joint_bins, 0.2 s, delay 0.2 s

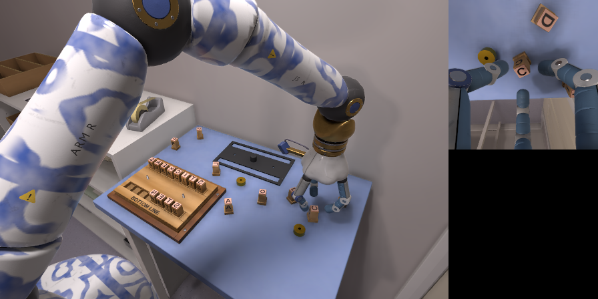R joints 3 45 -27 85 23 55 -4, 557 -185 60, 0 0 -100, 85 -53 0, 41, tips 0 -29 147, 25 15 146, -25 14 147. Torso joints 513. Base. Camera 131 -263 510, 64 49 -60, 57 -82 -6

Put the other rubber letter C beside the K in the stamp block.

129 131 130 129 129 123 127 36 128 136 128 121 124 128 135 124 128 128 128 128 128
